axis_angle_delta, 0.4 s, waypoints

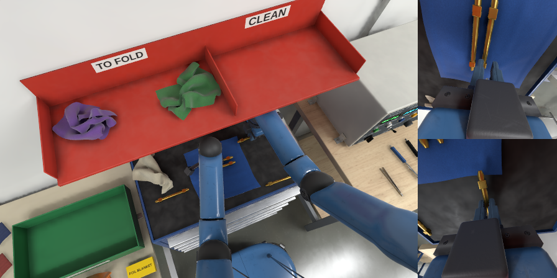R 629 -174 34, 0 -1 -100, 100 2 0, 10. L 549 48 37, 1 0 -100, -100 2 -1, 18. Base. Camera 238 157 991, 42 -14 -90, -37 -93 -2

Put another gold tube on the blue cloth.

right position: -7.7 11.6 0.1; rotation: 0.39 -0.11 -0.91 1.0; gripper: 0.0
left position: -2.1 12.7 0.1; rotation: 0.23 0.59 0.77 0.3; gripper: 2.5
base: 0.0 0.0 0.0
